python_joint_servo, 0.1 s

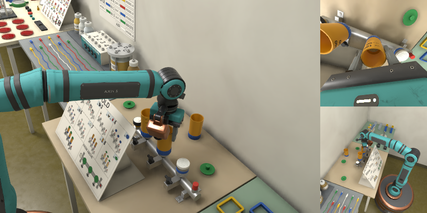R joints 60 0 97 0 82 131, 361 -523 161, 0 0 -100, -19 -98 0, 57. Base. Camera -437 -614 901, 79 12 -61, 19 -98 5
arm.servo_j([1.050, 0.009, 1.695, 0.000, 1.435, 2.283])
arm.gripper.move(0.057)
base.move(0.000, 0.000, 0.000)

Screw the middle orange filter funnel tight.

arm.servo_j([1.049, 0.009, 1.695, -0.001, 1.436, 2.851])
arm.gripper.move(0.053)
